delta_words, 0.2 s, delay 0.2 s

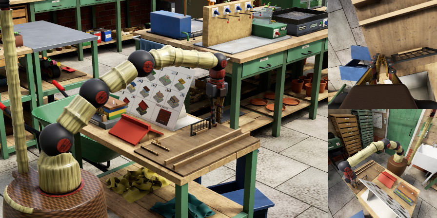R 237 902 2155, 0 100 0, -85 0 -52, 12. Base. Camera 952, 0 37 93, 100 1 0

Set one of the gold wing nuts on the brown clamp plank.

R down 9 away 1 tipaway 0
